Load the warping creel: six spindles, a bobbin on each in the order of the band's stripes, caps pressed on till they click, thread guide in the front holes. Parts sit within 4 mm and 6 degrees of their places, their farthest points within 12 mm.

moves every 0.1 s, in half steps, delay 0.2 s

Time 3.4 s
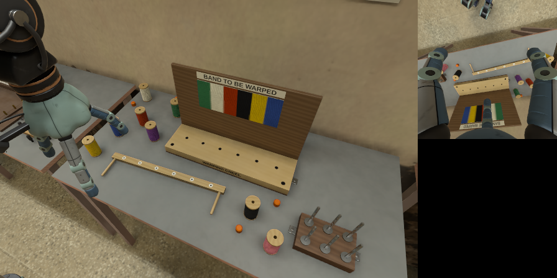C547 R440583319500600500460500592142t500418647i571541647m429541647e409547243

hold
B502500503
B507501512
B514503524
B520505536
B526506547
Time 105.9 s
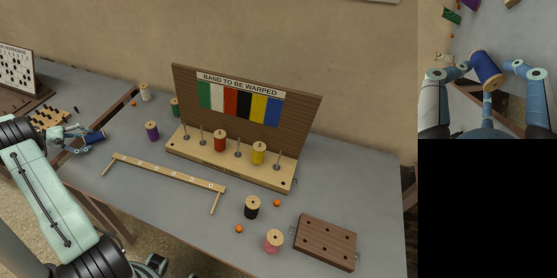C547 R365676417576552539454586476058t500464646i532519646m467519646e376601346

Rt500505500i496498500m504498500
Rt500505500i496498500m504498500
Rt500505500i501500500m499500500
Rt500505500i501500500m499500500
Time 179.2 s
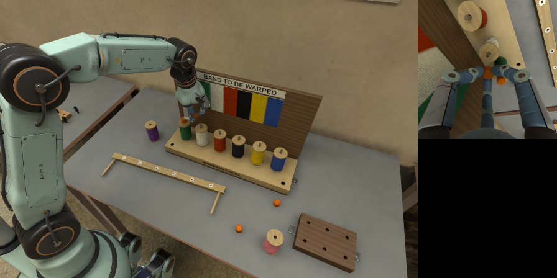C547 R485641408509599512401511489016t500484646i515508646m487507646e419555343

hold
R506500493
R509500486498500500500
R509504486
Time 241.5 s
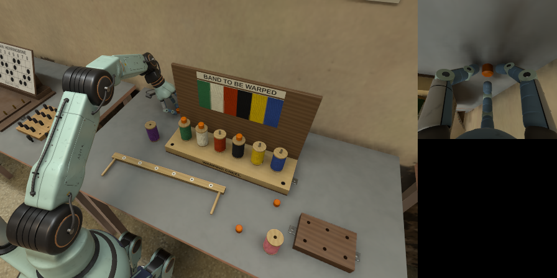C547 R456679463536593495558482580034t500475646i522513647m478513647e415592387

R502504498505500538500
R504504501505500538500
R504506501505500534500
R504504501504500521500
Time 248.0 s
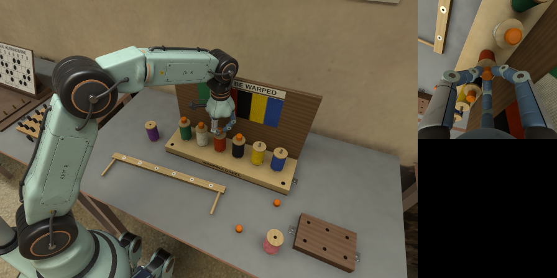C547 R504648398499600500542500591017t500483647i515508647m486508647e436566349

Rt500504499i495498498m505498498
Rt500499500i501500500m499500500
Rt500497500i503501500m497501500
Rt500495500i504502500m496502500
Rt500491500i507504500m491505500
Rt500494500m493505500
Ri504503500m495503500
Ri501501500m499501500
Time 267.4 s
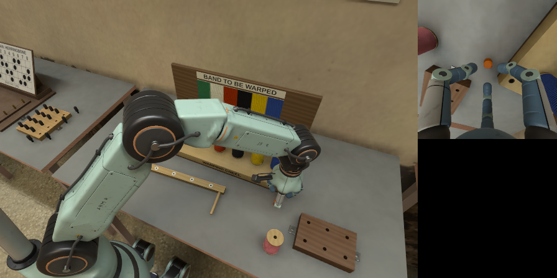C547 R550669343500600500541500591040t500472646i524514646m475514647e473572326

R500544502t500507497i491495496m509495496
R500542500t500498501i502501501m498501501
R500532500t500505498i493496497m507496497
R500520500t500497502i504502502m496502502
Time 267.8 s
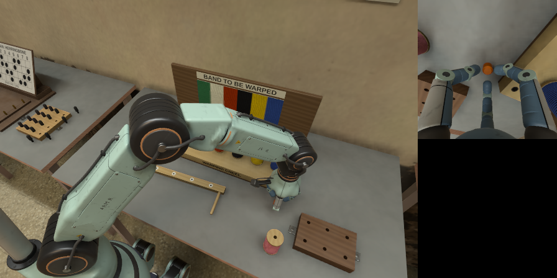C547 R550677343500600500541500591025t500478645i517510644m483510644e475574327

R500510500i503502502
hold
hold
Rt500505500i497498500m503498500
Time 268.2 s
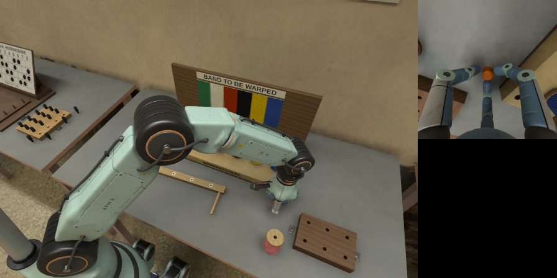C547 R550680343500600500541500591032t500476646i520512646m479512646e476575327

R498500502t500505500i496498500m503498500
Rt500505500i496498500
Rt500505500i496498500m503498500
Rt500505500i496498500m503498500
Rt500505500i496497500m503498500
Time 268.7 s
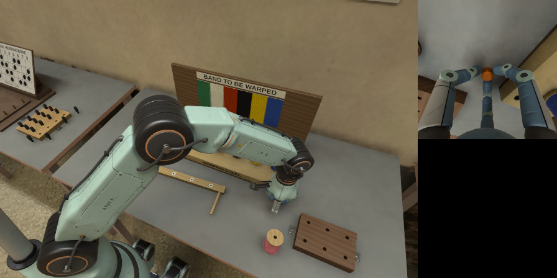C547 R550680343500600500541500591024t500481647i517510646m482510646e476575327

Rt500500499i496497500m500501500
Rt500505498i494496497m506497498
Rt500510495i488493493m513493494
Rm513493493
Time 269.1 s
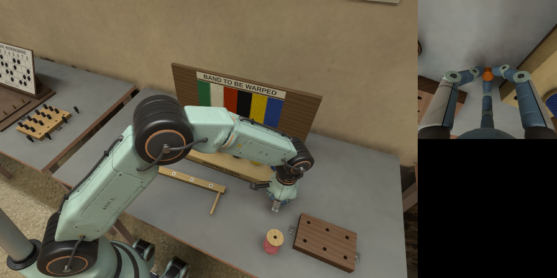C547 R550680343500600500541500591019t500483647i515509647m483510647e476575327

R500496500
R503476507
R503454513i488494493m512493493
R505436526500500502500t500510495
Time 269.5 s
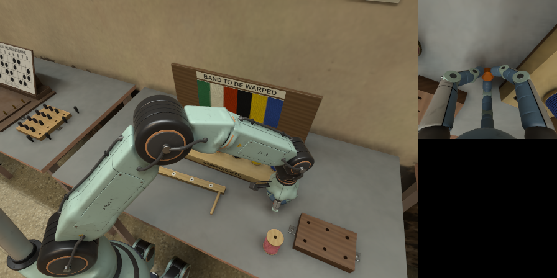C547 R550678344500600500541500591016t500485646i514508646m484509646e476575327

R511422535m513492493
R514418540
R516418540t500511495i486492492m515491492
R517420544t500513494i484491491m517490491
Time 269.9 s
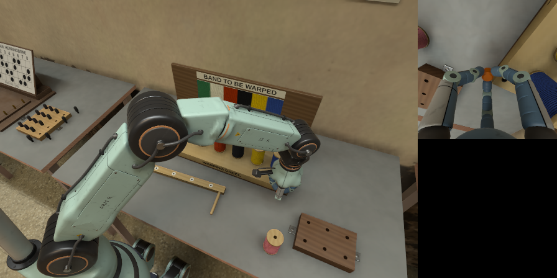C547 R552664350500600500541500591016t500485646i513508646m484509646e473573329

R518426551
R518440561
R515454568
R507468565
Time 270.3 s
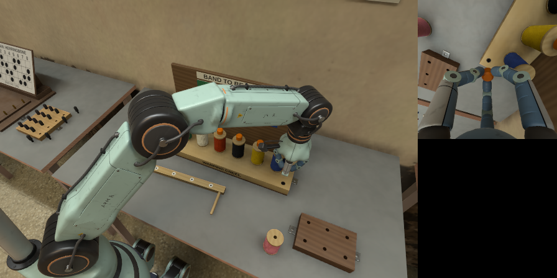C547 R555647360500600500541500591016t500486646i513508646m484509646e475577332

R504482552
R503494527
hold
R500500500
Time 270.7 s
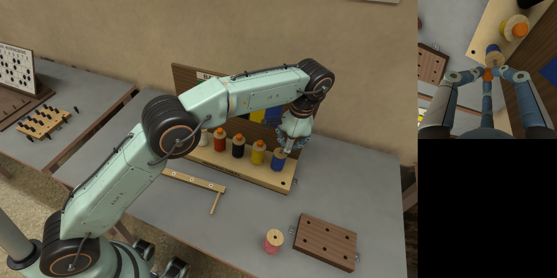C547 R557641372500600500541501591016t500486646i513508646m484509646e479583336

hold
R498500500
R491502504
R484502509498500502500
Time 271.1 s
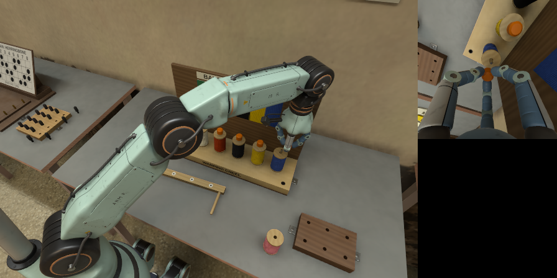C547 R557641372500600500541500591016t500486646i513508646m484509646e479583336

R484504509
R489508504
R494510501
R498510502
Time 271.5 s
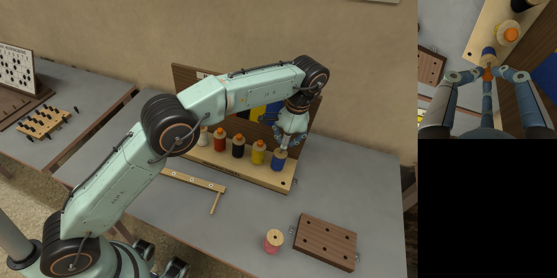C547 R554642374499600499541502591016t500486646i513508646m484509646e477581337

R500512502
R500512500
R500512500
R500510500
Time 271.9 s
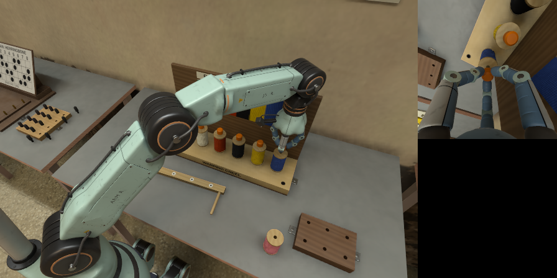C547 R553644374499600499541502591016t500486646i513508646m484509646e476581337

R500506500
hold
hold
R500508500
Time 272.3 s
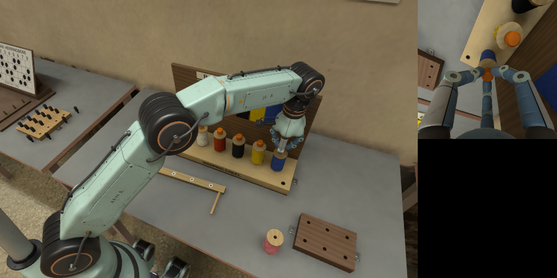C547 R553646374499600499541501591016t500486646i513508646m484509646e476581337

R500514500
R500512500i484492491m517490490
hold
hold
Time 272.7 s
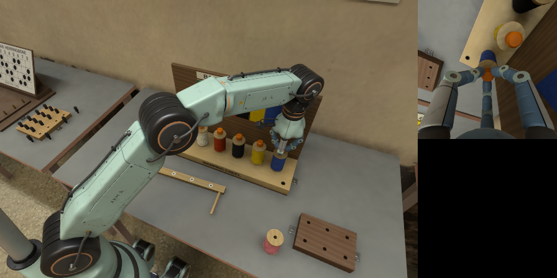C547 R553647374499600499541501591016t500486646i513508646m484508646e476581338

R500502500t500506497i492496496m509495496
R500498500t500501500i500499500m500500501
R500486500t500498500i502501500m498501500
R500472500502500498500t500496500i503502500m497502500
R500464500t500491500i507504500m494504500
R502468500t500490500i507504500m493504500
